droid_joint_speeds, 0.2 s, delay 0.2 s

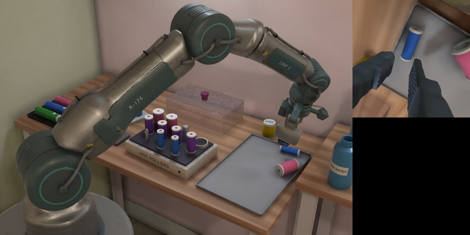R joints 24 52 72 20 56 -138, 689 -213 59, 14 25 -96, -96 -18 -19, 27. Torso joints 112. Base. Camera -367 -624 780, 68 53 -51, 60 -80 -2

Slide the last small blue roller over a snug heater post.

[0.00, -0.03, 0.05, 0.01, -0.06, -0.03, 0.70, 0.000, 0.000, 0.000, 0.00]
